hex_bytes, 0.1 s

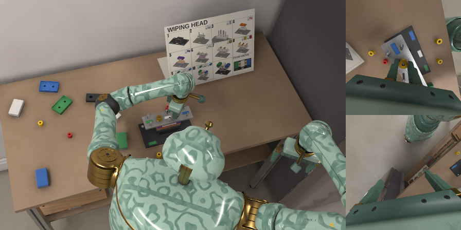R 508 1198 528, 0 100 0, -95 0 30, 110. L 146 1398 820, 0 100 -1, -38 -1 -92, 24. Base. Camera 1506, 8 86 50, 100 -9 0

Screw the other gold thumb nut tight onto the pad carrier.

800800800800800800000800800800800800800FFF800800800
